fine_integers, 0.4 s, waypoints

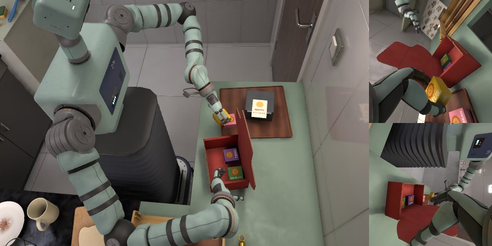R 476 -250 1017, 52 42 -74, -64 77 0, 81, tips 13 -10 103, 18 89 104, 3 90 105. L 425 69 924, 34 0 -94, -52 83 -19, 52, tips 13 -6 105, 18 -70 106, 3 -71 106. Base. Camera 472 -558 1873, -17 52 -84, 98 13 -12
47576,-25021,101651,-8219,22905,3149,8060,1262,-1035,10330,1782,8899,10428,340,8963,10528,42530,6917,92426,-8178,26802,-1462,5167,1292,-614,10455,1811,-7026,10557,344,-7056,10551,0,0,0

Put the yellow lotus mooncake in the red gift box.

47573,-25087,101611,-8215,22903,3164,8060,1258,-1031,10331,1784,8896,10429,337,8960,10529,42665,-9619,91767,-3630,28038,-2168,3718,1352,-1633,10472,1794,-6401,10540,345,-6679,10511,0,8,0
